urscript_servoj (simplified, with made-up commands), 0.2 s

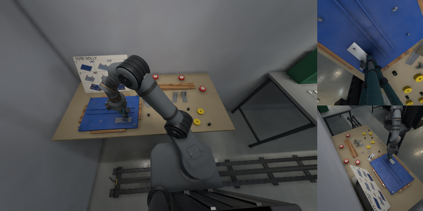R joints -23 -36 36 101 -13 51 -45, 399 382 57, -2 -2 -100, 100 -1 -2, 9. Torso joints 731. Base. Camera 11 164 734, 56 -4 -83, -6 -100 0
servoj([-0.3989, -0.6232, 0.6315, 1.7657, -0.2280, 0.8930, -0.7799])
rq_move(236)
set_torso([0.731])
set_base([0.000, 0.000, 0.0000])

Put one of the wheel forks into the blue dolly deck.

servoj([-0.3969, -0.6244, 0.6347, 1.7676, -0.2236, 0.8855, -0.7808])
rq_move(255)
